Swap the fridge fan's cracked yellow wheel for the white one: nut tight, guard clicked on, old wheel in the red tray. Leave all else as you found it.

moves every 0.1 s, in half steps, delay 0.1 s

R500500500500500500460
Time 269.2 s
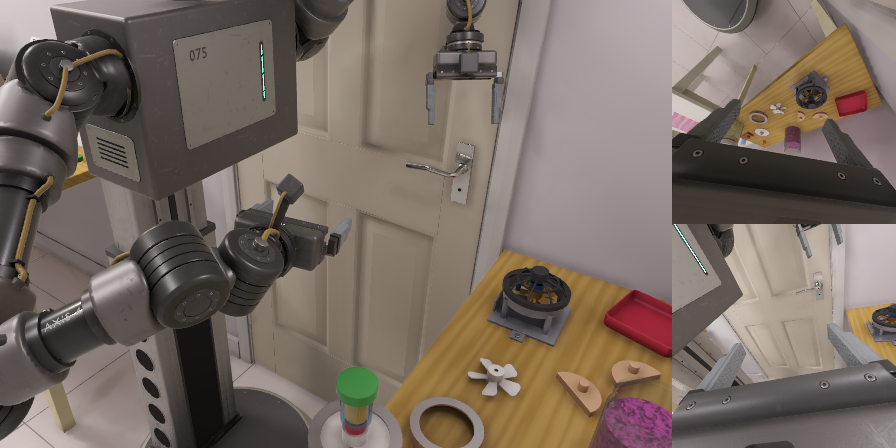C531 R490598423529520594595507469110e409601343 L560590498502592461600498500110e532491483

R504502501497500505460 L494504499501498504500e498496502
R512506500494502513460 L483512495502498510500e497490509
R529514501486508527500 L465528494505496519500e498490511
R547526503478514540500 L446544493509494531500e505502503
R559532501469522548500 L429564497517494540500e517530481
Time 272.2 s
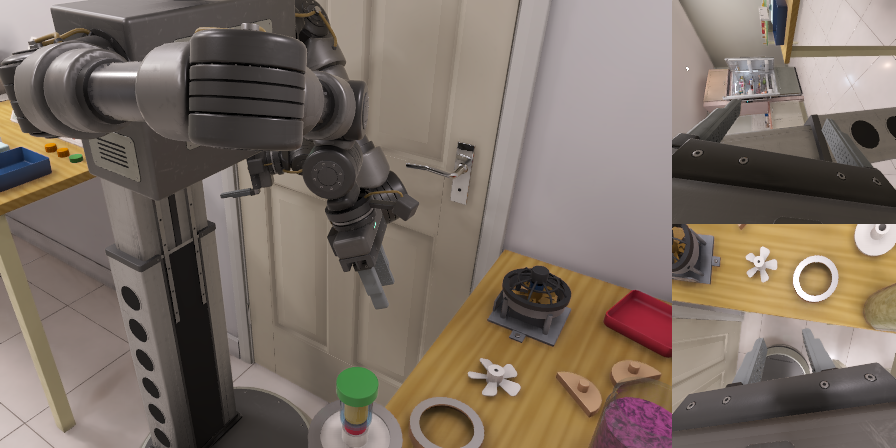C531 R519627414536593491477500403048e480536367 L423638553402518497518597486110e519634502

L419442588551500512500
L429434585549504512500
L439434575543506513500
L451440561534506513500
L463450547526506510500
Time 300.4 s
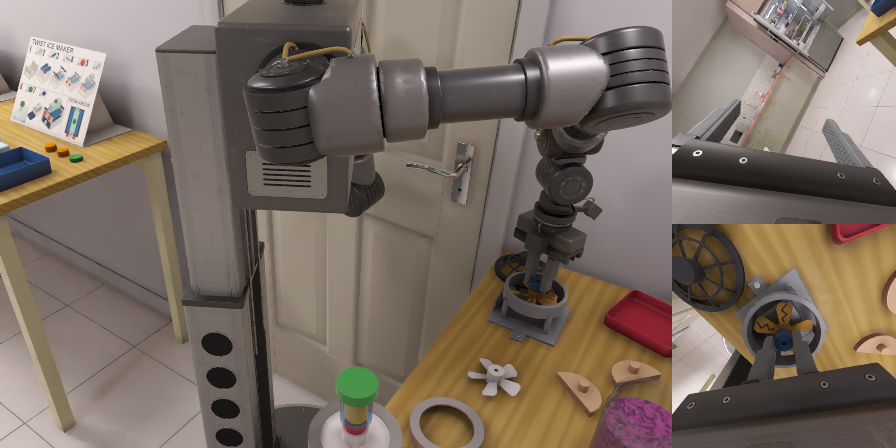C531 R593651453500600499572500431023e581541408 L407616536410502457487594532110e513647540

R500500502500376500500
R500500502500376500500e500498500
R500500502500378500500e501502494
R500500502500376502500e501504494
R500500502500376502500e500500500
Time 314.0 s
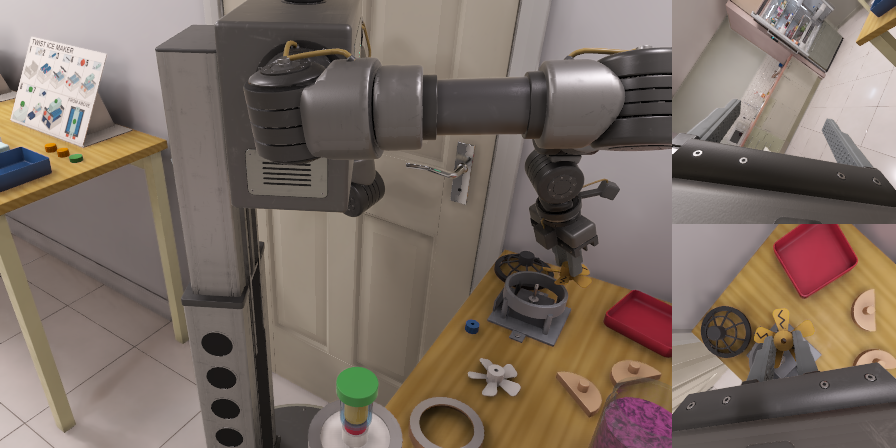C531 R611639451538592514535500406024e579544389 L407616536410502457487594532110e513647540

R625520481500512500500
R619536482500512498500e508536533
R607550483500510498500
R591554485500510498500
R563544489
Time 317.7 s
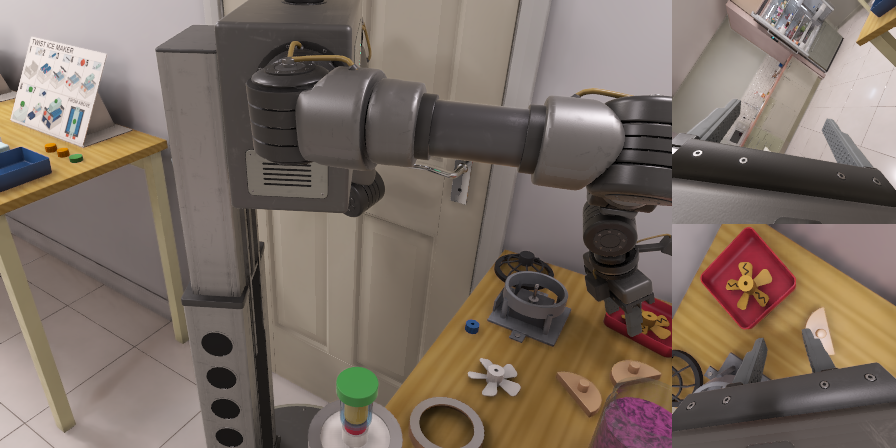C531 R617651427539592508519500402048e575552372 L407616536410502457487594532110e513647540

R383496456499504504500
R378502461499504504500
R377504467500504502500
R377508474499504502500
R375510476499504502500e496528493
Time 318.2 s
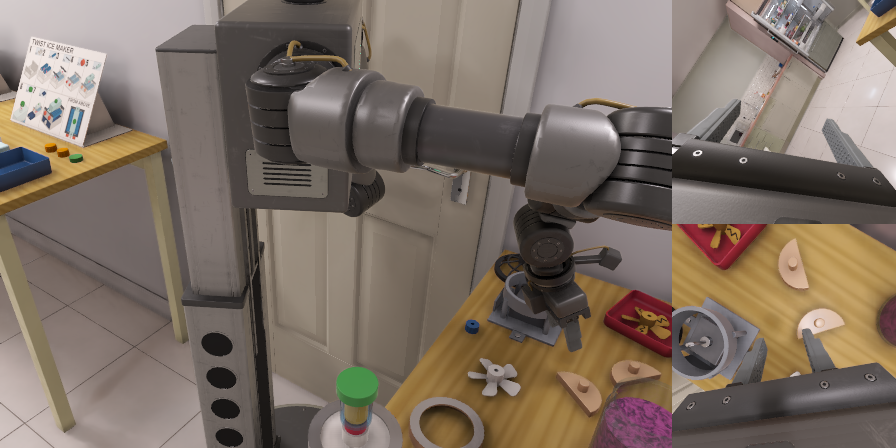C531 R588651417538592506516500401048e570552362 L407616536410502457487594532110e513647539

R386512480499504502500e503534505
R404512484500504502500e508528517
R431510487
R456506490
R480504494
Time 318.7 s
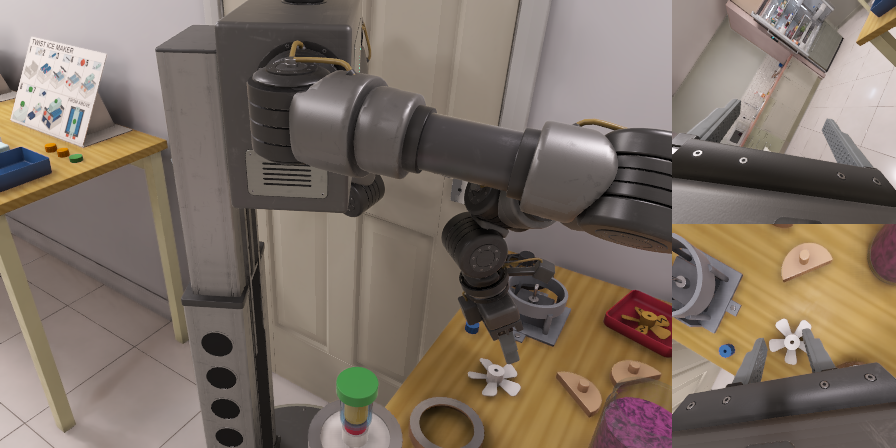C531 R567653413537593505513500401048e572558364 L407616536410502457487594532110e513647540

R491502498
hold
hold
hold
R503510495
R504524491
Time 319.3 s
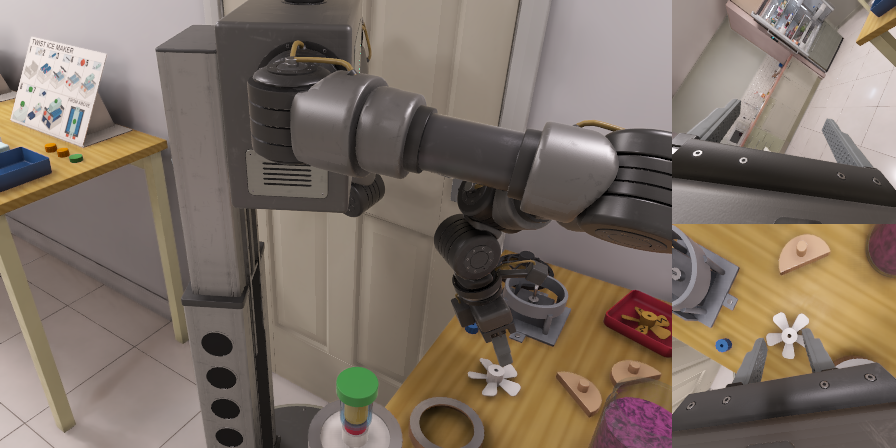C531 R566654413537593505513500401048e571558364 L407616536410502457487594532110e513647540

R502542491
R501554494
R500548498
R500534500
R500516502
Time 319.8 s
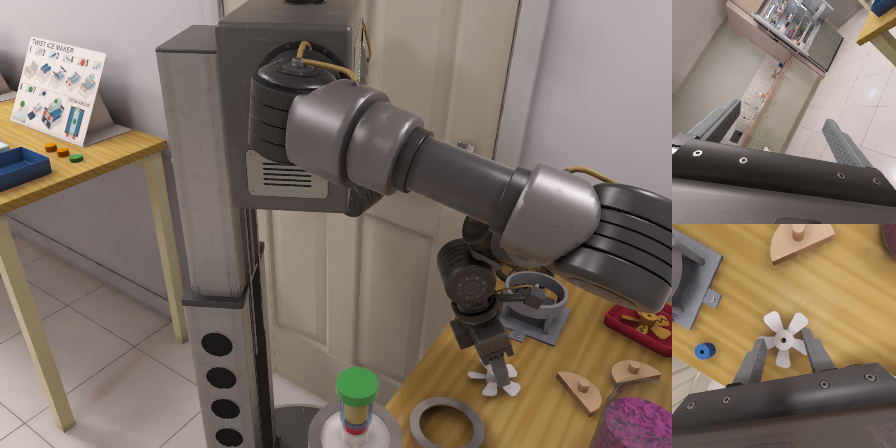C531 R566664412537593505513500401048e566570357 L407616536410502457487594532110e513647540

hold
hold
R500498498500500500473
hold
R500500500
hold
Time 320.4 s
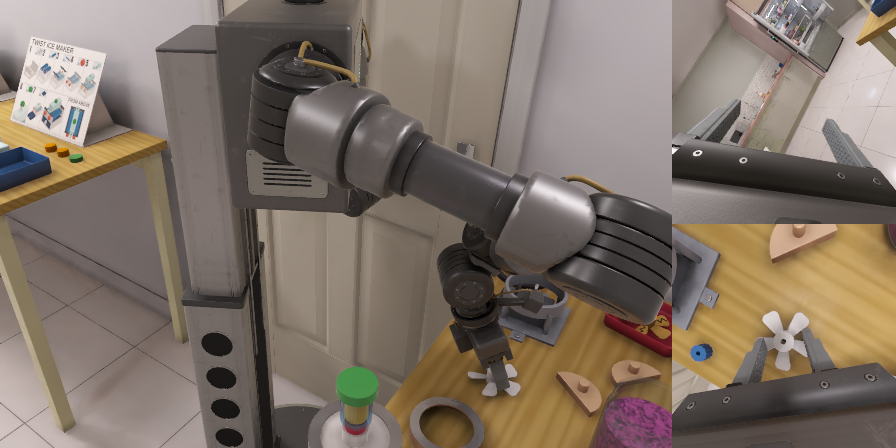C531 R566665412537593505513500401036e566571357 L407616536410502457487594532110e513647540

hold
hold
hold
R500500500500500500495
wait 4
R500486500
R500472502500500500504
R511450512500496500500
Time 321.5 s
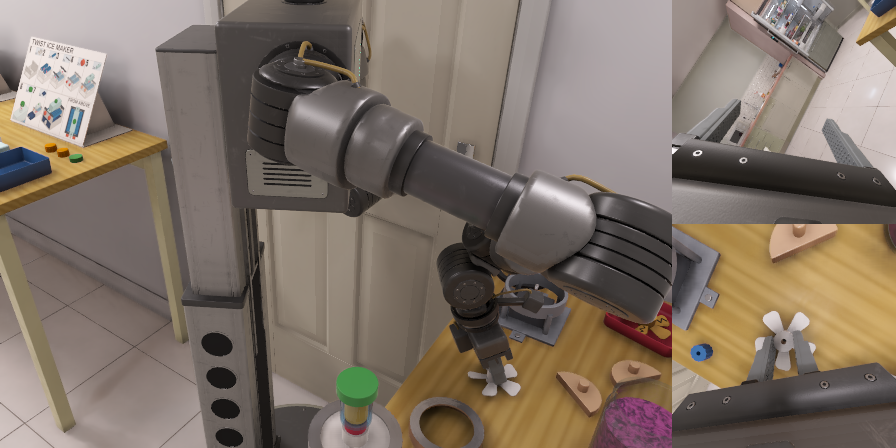C531 R566664412537593505513500401025e567569358 L407616536410502457487594532110e513647540

R524432525500492500500
R542416546500488500500e535402551
R552412562498486500500e533398562 Le500500502
R562420578498484500500e528410565
R567432591500484500500e521430563
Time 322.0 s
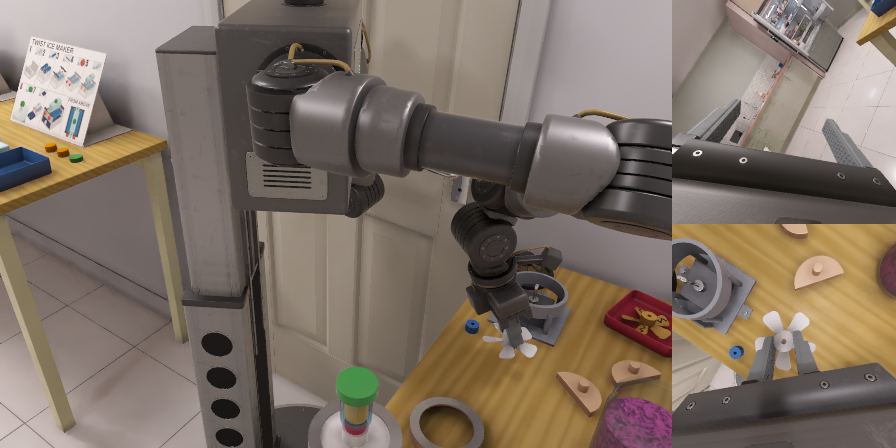C531 R574646421536593508522500402025e574548370 L407616536410502457487594532110e513647540

R568460603500482500500
R564486606500482500500
R557514602502482500500
R546530590502484500500
R532530564502488500500
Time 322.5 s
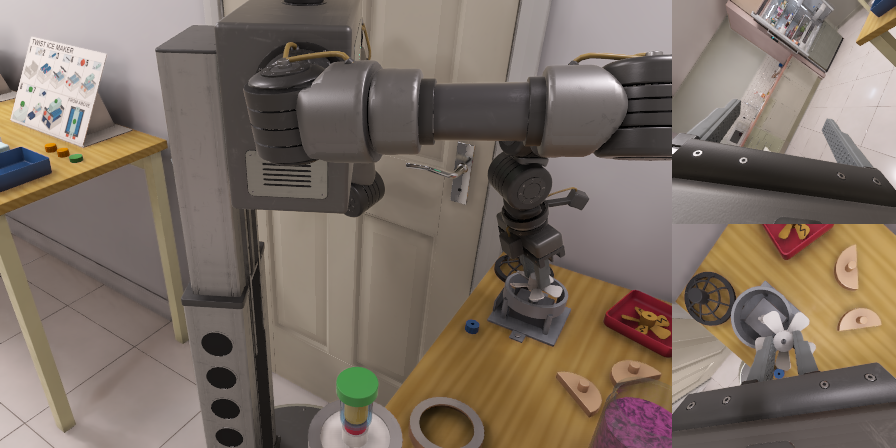C531 R590641446534593513536500407025e579547386 L407616536410502457487594532110e513647540

R520522541
R508510519501496498500
hold
R500500498
hold
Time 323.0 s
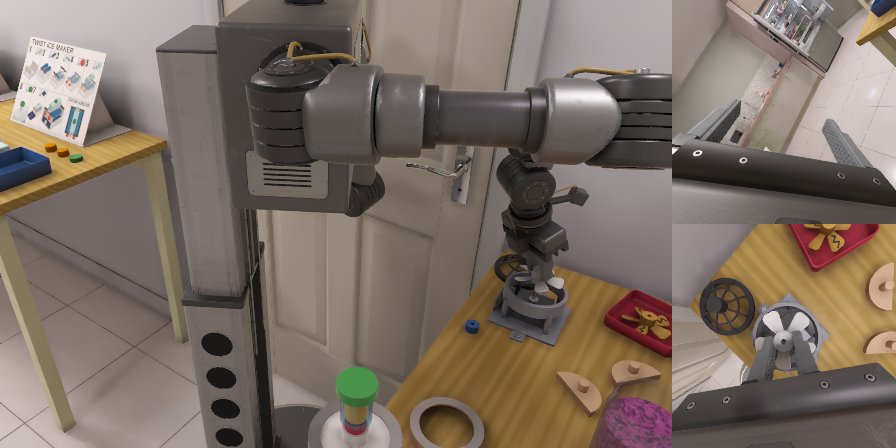C531 R593644454535593515540500409025e580550390 L407616536410502457487594532110e513647540

hold
hold
R500508502
R500516502
R500526502e502512508
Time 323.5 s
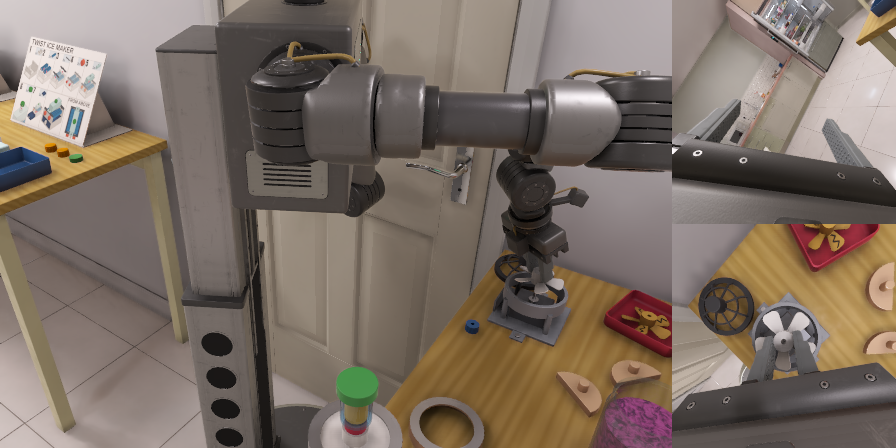C531 R593646454534593515540500409025e580551390 L407616536410502457487594532110e513647540

R500530500e503516505
R500532500e502524501
R498534500
R500530500
R500520500
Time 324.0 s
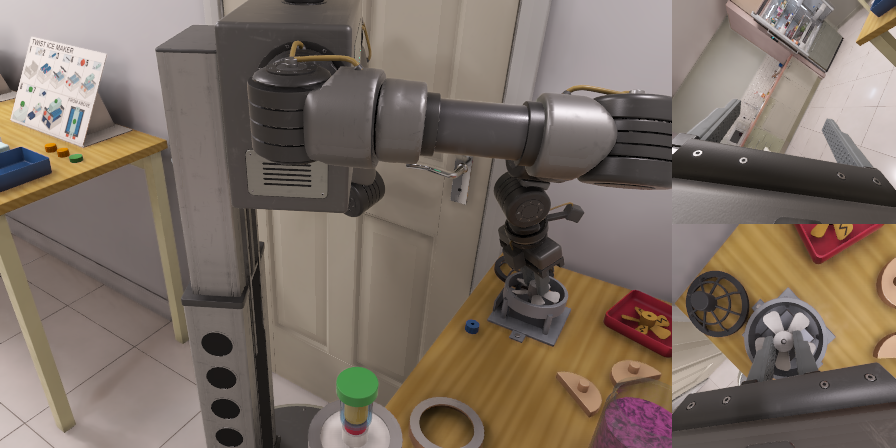C531 R594654454535593515540500409025e580557391 L407616536410502457487594532110e513647540

R500510500
hold
hold
hold
R500502500499500502523
hold
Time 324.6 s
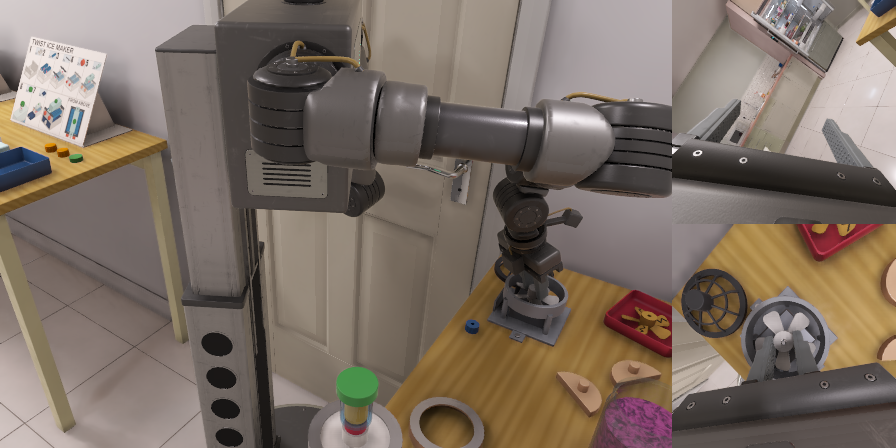C531 R594655454535592515540500408025e580558391 L407616536410502457487594532110e513647540

hold
hold
hold
hold
hold
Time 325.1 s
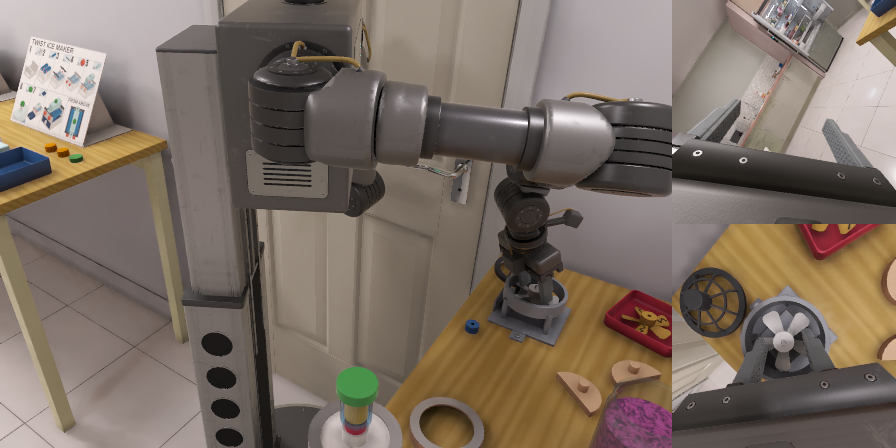C531 R593655454534593515540500408048e580558391 L407616536410502457487594532110e513647540

R500488500
R498476499
R486462491497494503500
R469460481491484506500
R440462465484472510500
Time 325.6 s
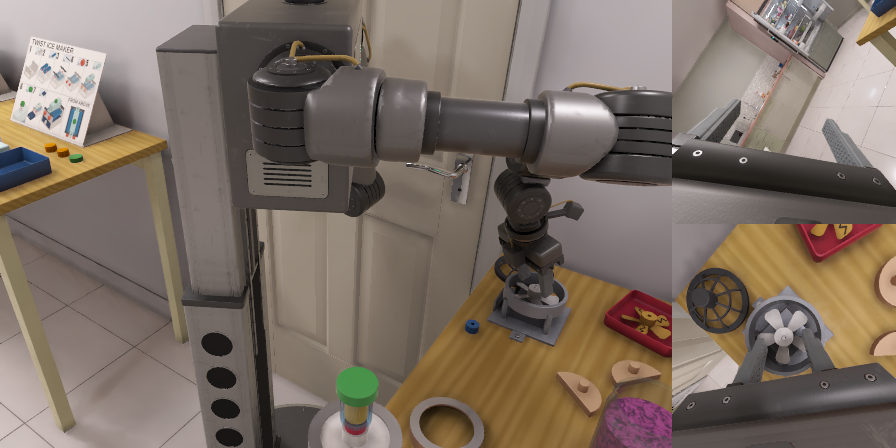C531 R591649452532594514544499410048e580552390 L407616536410502457487594532110e513647540

R415472452479462515500
R396494451476450522500
R394518459475442526500e501494506
R413544479478442528500 Le500500500
R442554499482448527500
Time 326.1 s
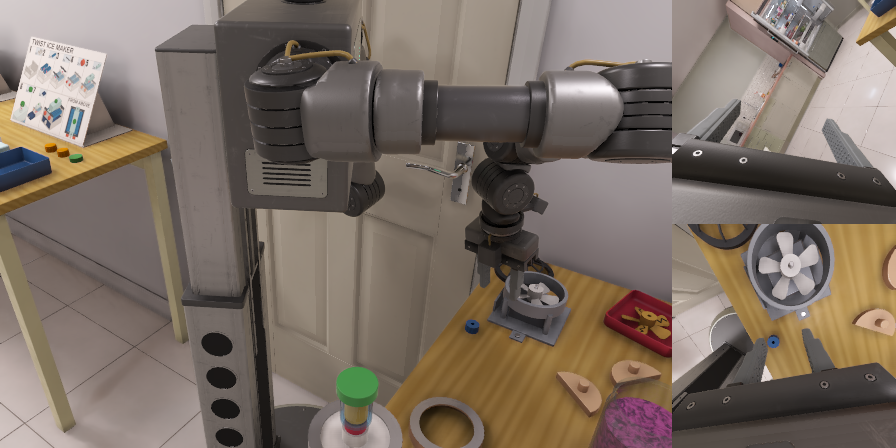C531 R568649442511599505578495437048e580548391 L407616536410502457487594532110e514646539

R465548506489462521500
R479530505493476514500
R488514501497488505500
hold
R500500498500500500500
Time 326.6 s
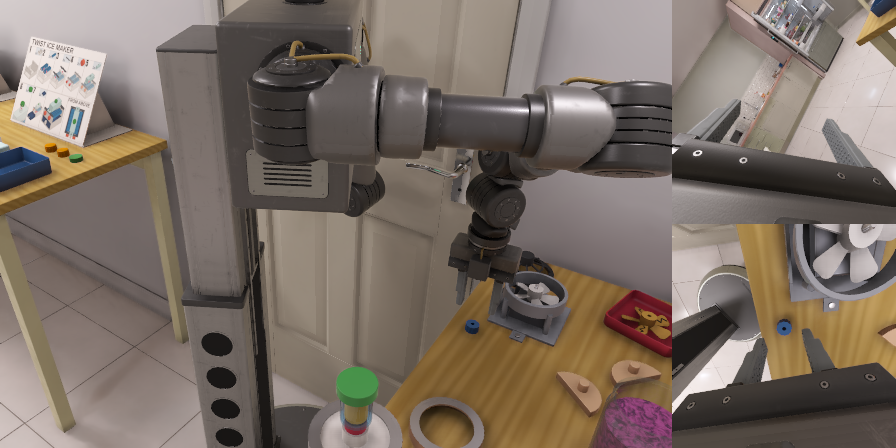C531 R563656443500600500589500454048e581554395 L407616536410502457487594532110e513647540

R500500500
hold
R500506502
R500518502
R500536502
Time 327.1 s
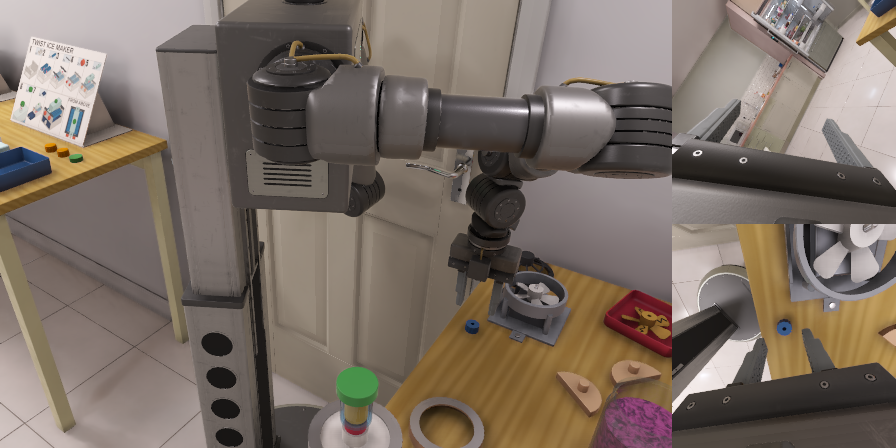C531 R563657444500600500589500454048e581555395 L407616536410502457487594532110e513647540

R502554500
R502554500
R500542500
R500524500
hold
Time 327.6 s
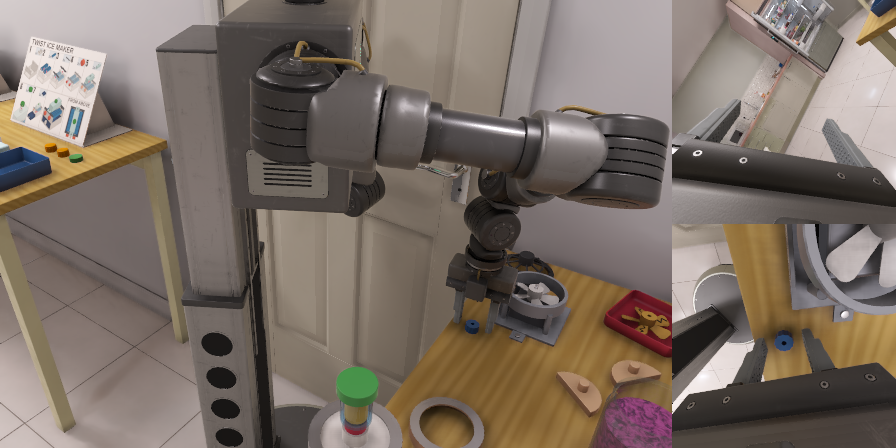C531 R563668444500600500589500454048e580565396 L407616536410502457487594532110e513647540

hold
hold
R500500500500500500460
R500500500500500500460
R500500500500500500460
hold
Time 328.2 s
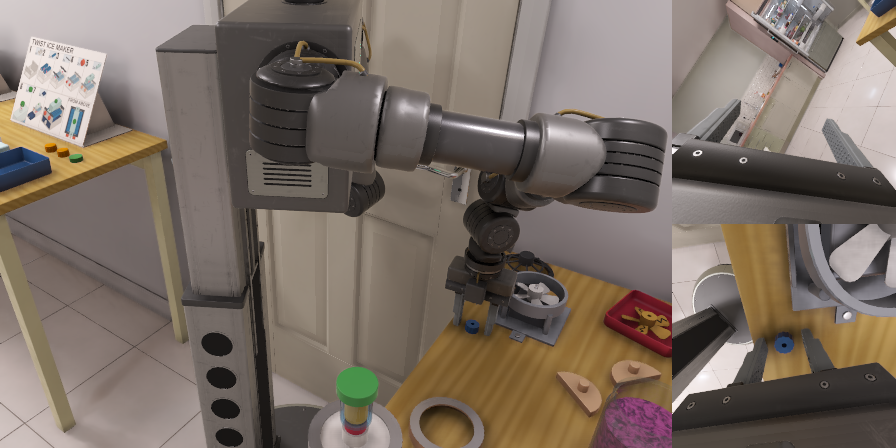C531 R564668444500600500589500454032e580565395 L407616536410502457487594532110e513647540

R500500500500500500468
hold
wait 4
R500488500
R500474500500496500500
R500458502500482500500
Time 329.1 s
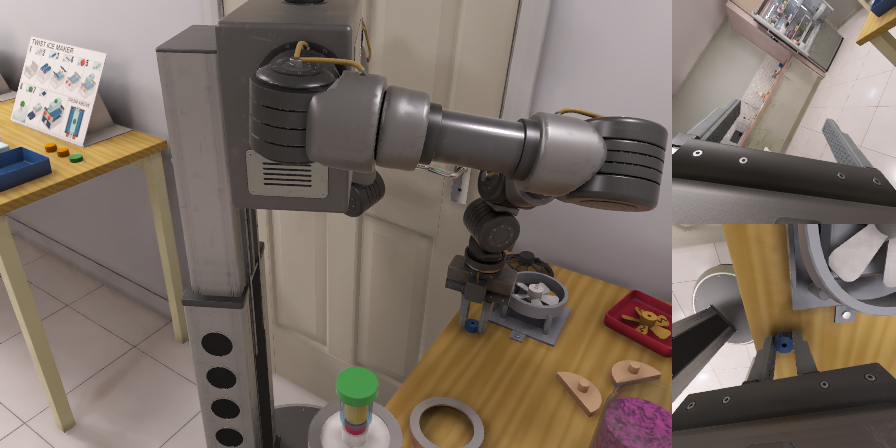C531 R564666444500600500589500454024e580563395 L407616536410502457487594532110e513647540

R501450504500464500500e504446509
R509434510500438500500
R518422516500418500500
R529420520498404500500
R538432522498400500500
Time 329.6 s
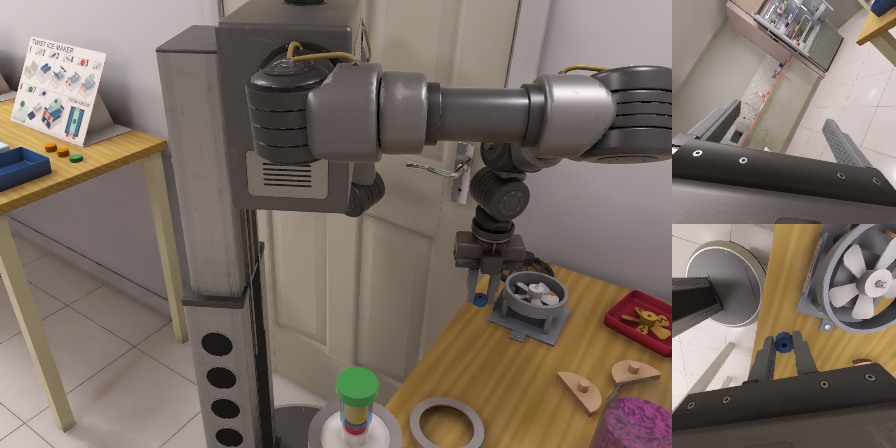C531 R567650446501600500600500507024e581547398 L407616536410502457487594532110e513647540

R550452521500398500500
R560468521500398502500e496458509
R572486518500396500500e497472515
R578502517500398500500e499484523
R576518517500406500500e501498531
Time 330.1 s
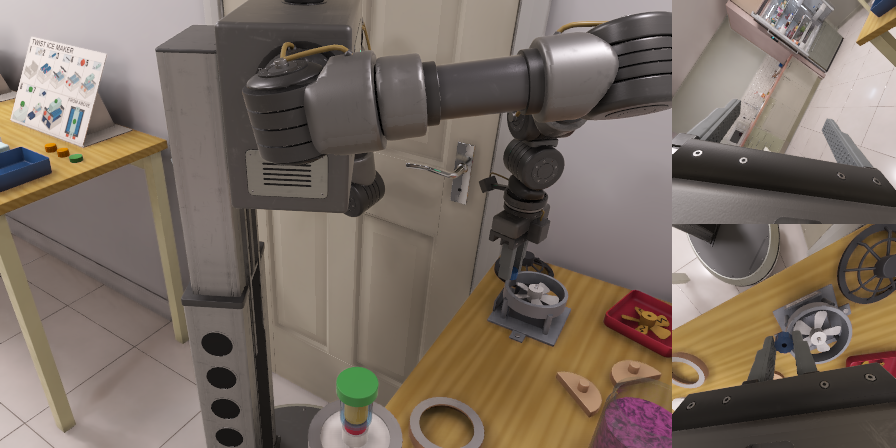C531 R582643451500600500559500580024e580538402 L407616536410502457487594532110e513647540

R569526515500418500500
R552524510501440498500
R532518505501462498500
R515508501500480500500
R504504501500492500500
